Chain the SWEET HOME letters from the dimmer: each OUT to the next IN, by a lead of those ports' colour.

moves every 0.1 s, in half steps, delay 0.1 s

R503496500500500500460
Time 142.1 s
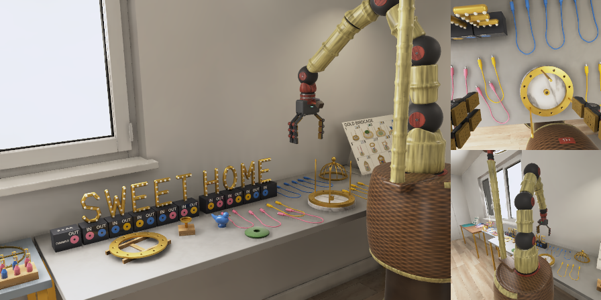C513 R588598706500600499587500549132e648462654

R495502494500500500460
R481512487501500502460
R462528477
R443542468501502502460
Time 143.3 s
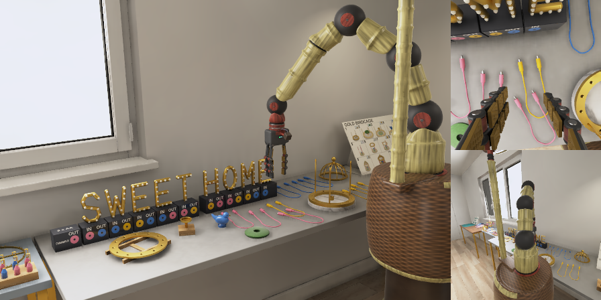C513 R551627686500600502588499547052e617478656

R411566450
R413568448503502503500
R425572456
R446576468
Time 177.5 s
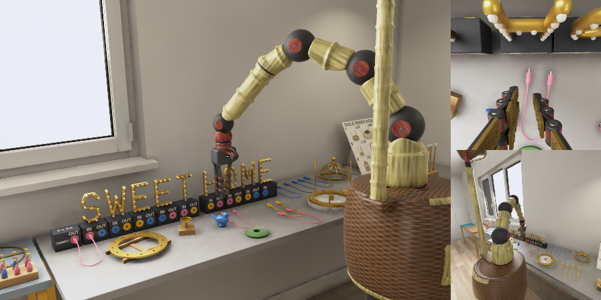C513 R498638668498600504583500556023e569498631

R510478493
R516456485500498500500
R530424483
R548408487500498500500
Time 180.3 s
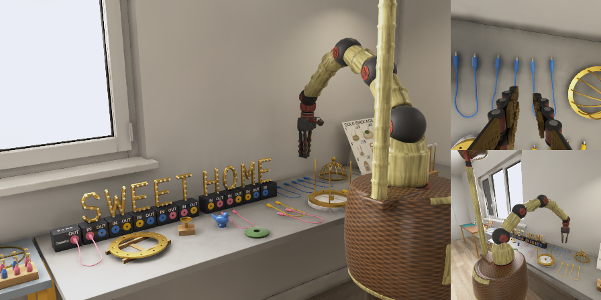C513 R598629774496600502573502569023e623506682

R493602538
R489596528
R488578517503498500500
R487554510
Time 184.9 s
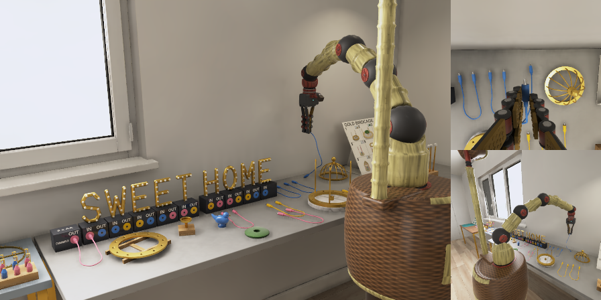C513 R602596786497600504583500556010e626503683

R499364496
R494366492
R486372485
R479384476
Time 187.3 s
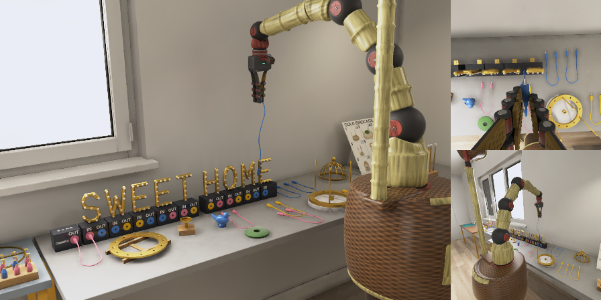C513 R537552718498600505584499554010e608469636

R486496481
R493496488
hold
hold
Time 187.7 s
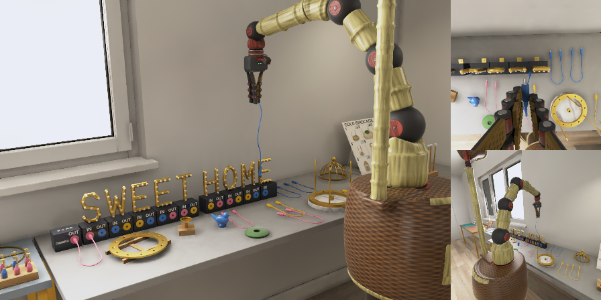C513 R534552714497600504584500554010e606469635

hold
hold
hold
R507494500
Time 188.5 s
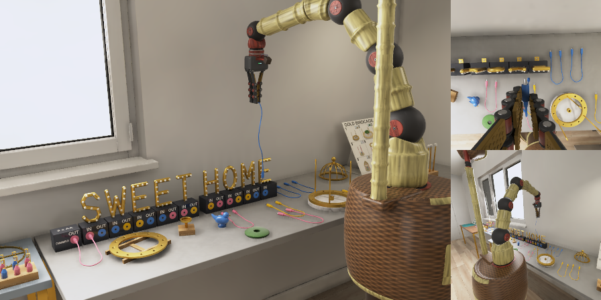C513 R534552714497600504584500554010e607469635

hold
hold
hold
B500501500
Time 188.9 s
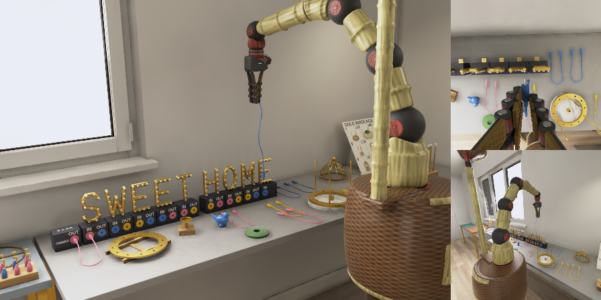C513 R534552714497600504584500554010e607469635

B500506500
B500513500
B500522500
B499530499
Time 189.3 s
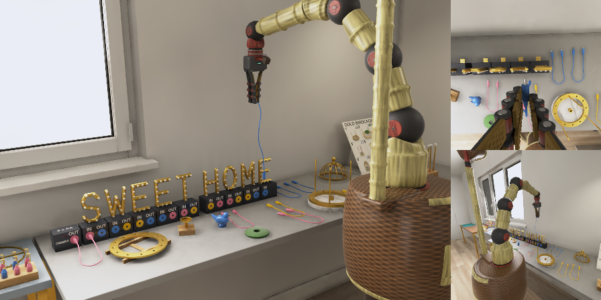C513 R532552713497600504584500554010e605469633

B499538499
B499545499
B500551500
B499557500
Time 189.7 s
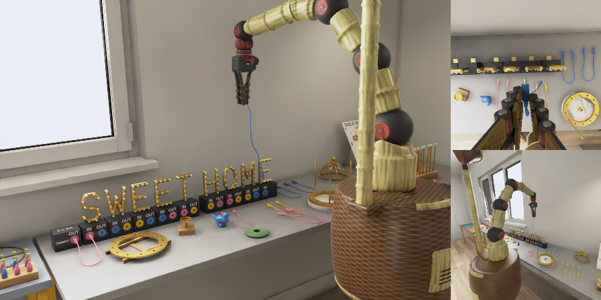C513 R519552704497600504584500554010e593469625

B499561500
B499565499
B500567499
B499569499
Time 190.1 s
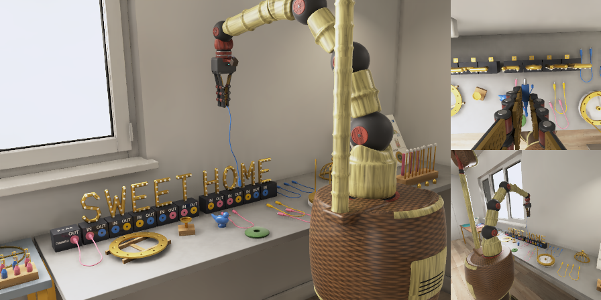C513 R498552690497600504584500554010e573469611

B499569499
B499569499
B499567500
B499564500
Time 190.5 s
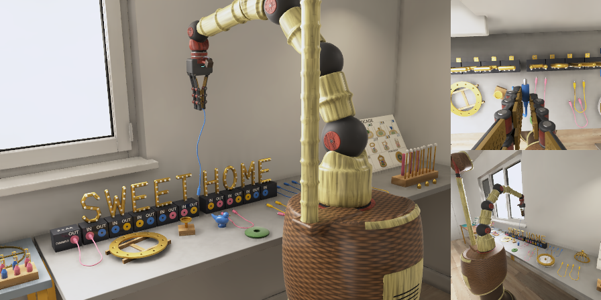C513 R475552674497600504584500554010e549469596

B499560499
B499556499
B499551499
B500544500
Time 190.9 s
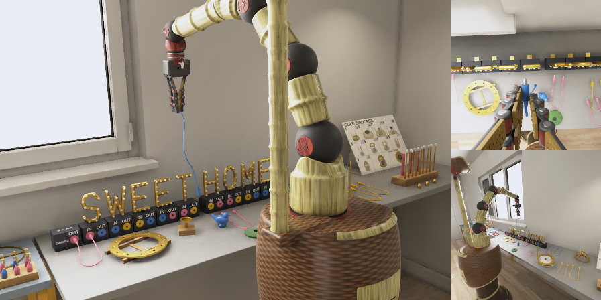C513 R455552661497600504584500554010e529469582

B500537500
B500529500
B499521499
B499513500
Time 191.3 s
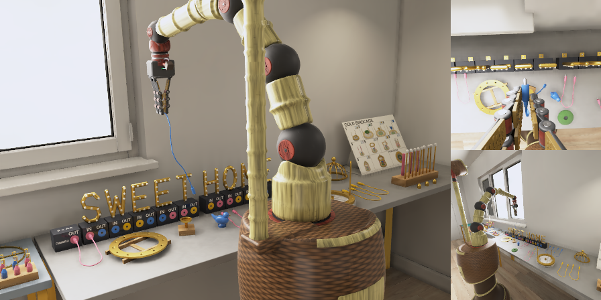C513 R443552653498600504584500554010e516469573

hold
hold
hold
hold
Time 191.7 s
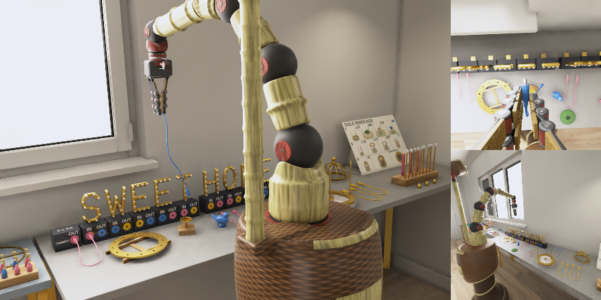C513 R442552652497600504584500554010e513469571

hold
hold
hold
hold
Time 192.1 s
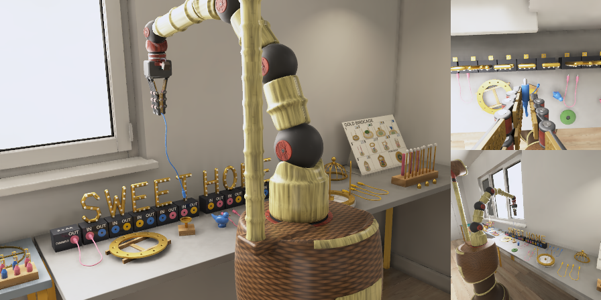C513 R441552651497600504584500554010e513469571

hold
hold
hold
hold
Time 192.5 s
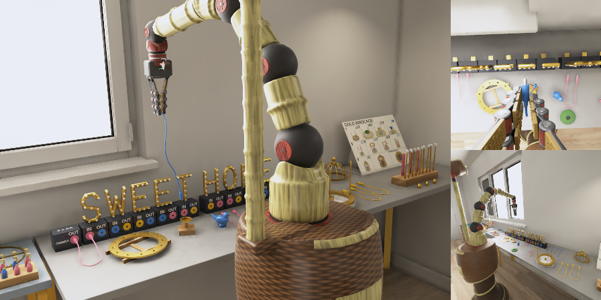C513 R442552652497600504584500554010e513469571

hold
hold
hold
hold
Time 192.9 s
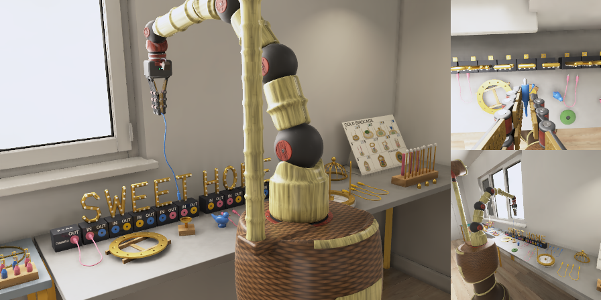C513 R441552652497600504584500554010e513469571

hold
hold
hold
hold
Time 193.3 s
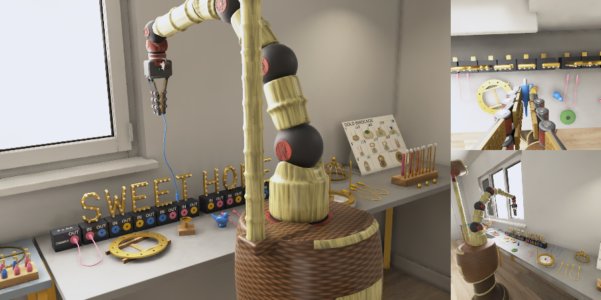C513 R441552652497600504584500554010e513469571

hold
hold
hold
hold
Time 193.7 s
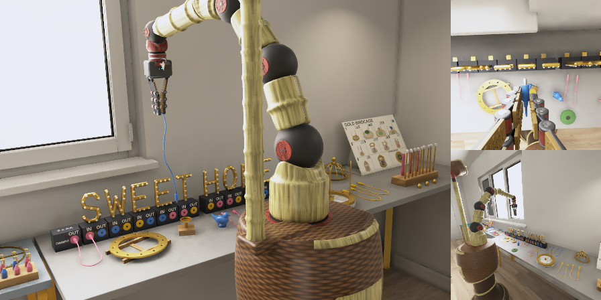C513 R441552652497600504584500554010e513469571

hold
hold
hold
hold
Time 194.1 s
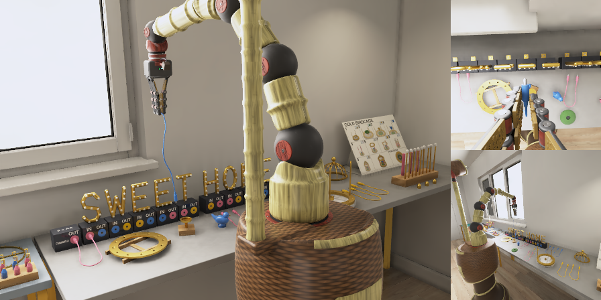C513 R441552652497600504584500554010e513469571

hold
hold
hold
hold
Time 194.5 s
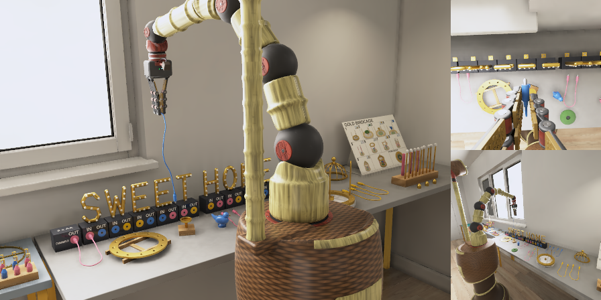C513 R441552652497600504584500554010e513469571

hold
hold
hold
R503504500
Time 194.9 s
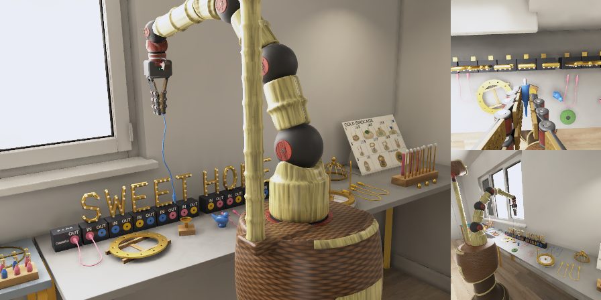C513 R441552652497600504584500554010e513469571

R502514503
R501532504
R496544505
R495560504
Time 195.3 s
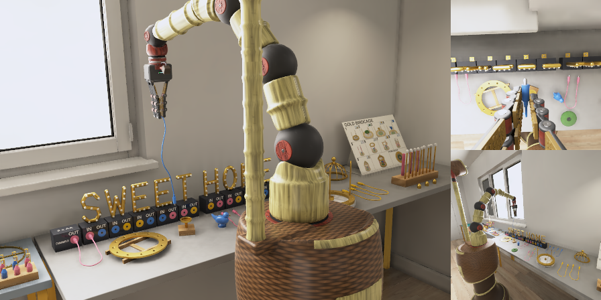C513 R441556652497600504584500554010e512470572

R495566504
R496570501
R497568500
R500570497
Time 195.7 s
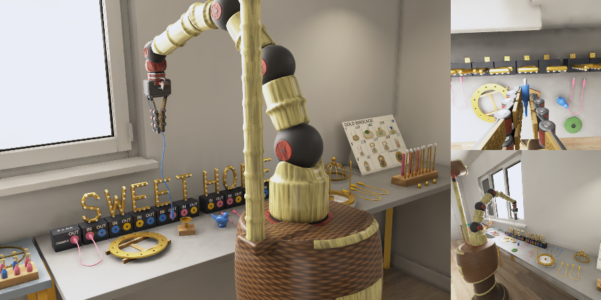C513 R439571653498600504584500554010e509473575

R505574494
R514584479
R527596459
R539598440
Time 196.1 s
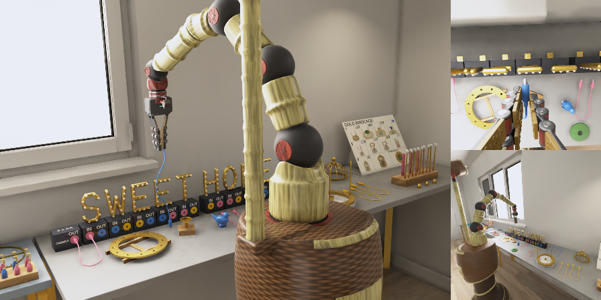C513 R440588651498600504584500554010e507476577

R545590427
R536588419
R515586418
R473582422
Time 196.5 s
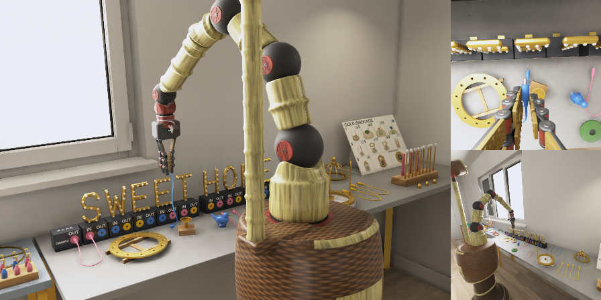C513 R448607636497600505585500553010e509476573

R435572432498498501500
R411562437
R405556439
R405554439
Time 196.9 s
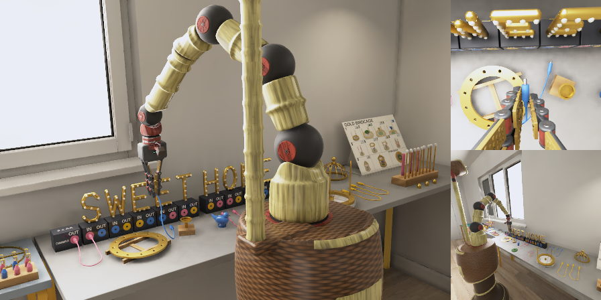C513 R434623622498600504584499554010e498482571

R405554439
R404554440
R402554442
R403558446
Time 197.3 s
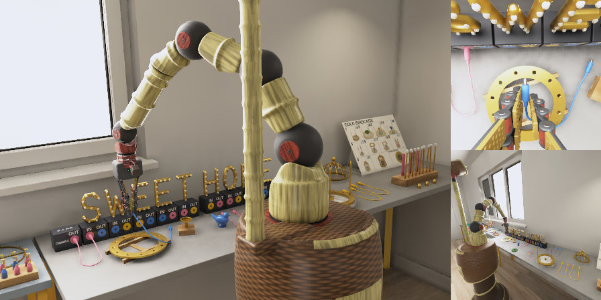C513 R414635610498600504584499554010e484492569

R406562456
R425566487
R446566519
R467552536
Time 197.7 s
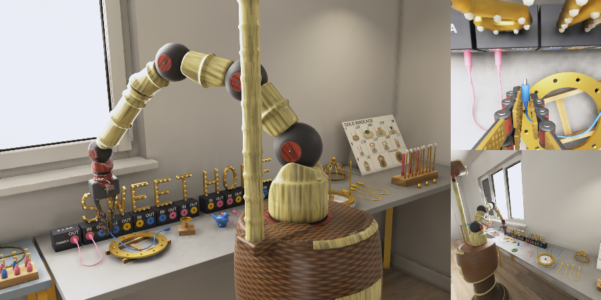C513 R396649604499600504584499554010e469507567

R480530533500500503500
R490510520
hold
hold
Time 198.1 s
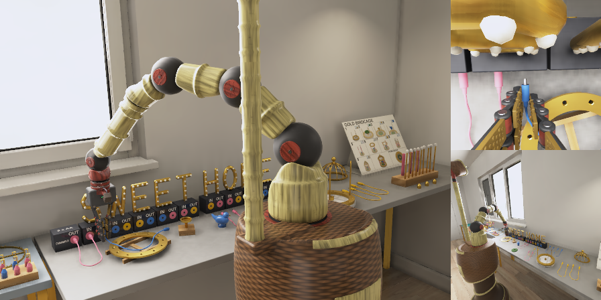C513 R392655609497600504584500554010e465516571

hold
hold
hold
R501496502
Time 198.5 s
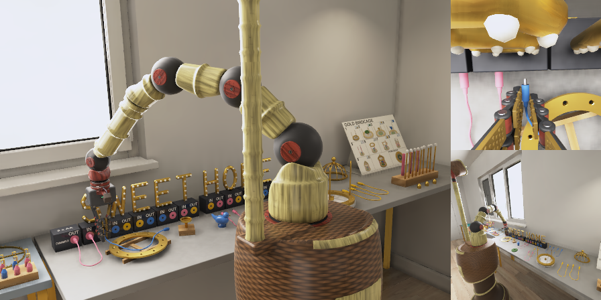C513 R392655609497600504584500554010e465517571

hold
hold
hold
R502494509
R502494516
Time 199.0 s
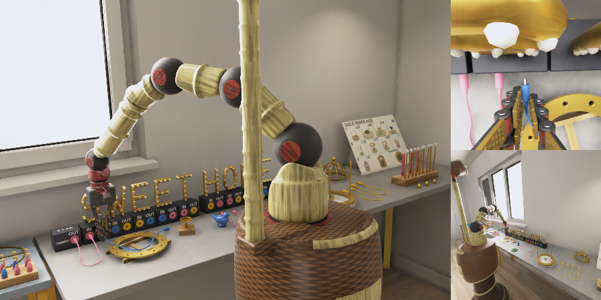C513 R392655609497600504584500554010e465517571

R501494517
R500496510
R498496507500500500500
R496494508
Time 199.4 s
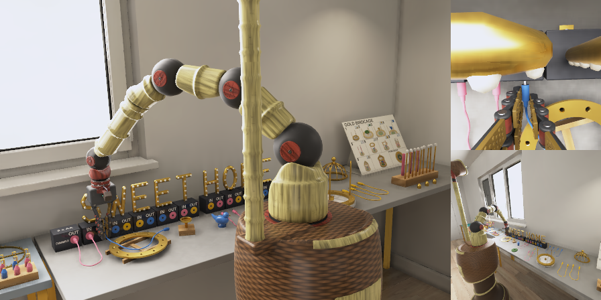C513 R391655612497600504584500554010e465518573

R496494511
R494492512
R493490513
R491490515
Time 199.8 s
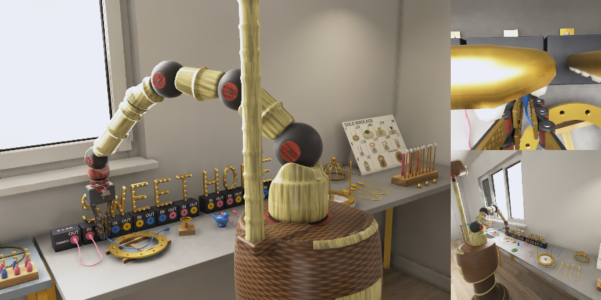C513 R390655613498600503584500554010e464519574

R488488517
R487488520
R488488517
hold
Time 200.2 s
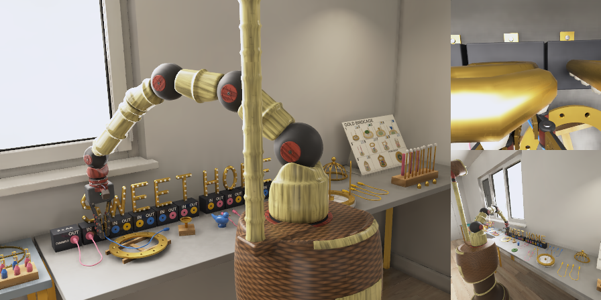C513 R389655615499600502584500554011e463521575

R496490508
R500494503
R504494499
R506496495
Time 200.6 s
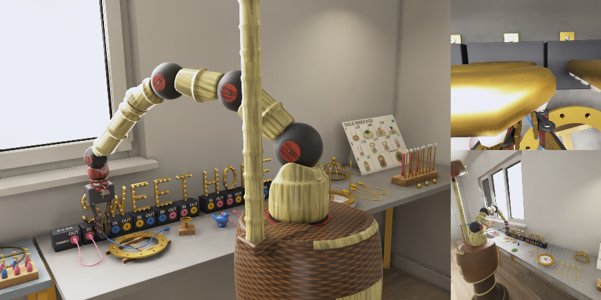C513 R390655615498600503584500554010e464521575

hold
hold
R506494498500500500512
hold
